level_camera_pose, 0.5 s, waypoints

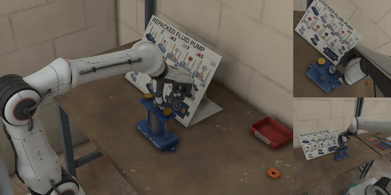R 78 938 1209, 0 100 0, 71 0 71, 35, tips 25 41 176, 34 98 178, 9 98 178, -14 57 94, -30 55 85. Base. Camera 1104, 0 60 80, 100 0 0
R520735552500600500571500571035t500500500i500500500m500500500r500500500l500500500 B500500500

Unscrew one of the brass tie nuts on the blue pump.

R525735544500600501571499570044t496492501m500501500r499500500
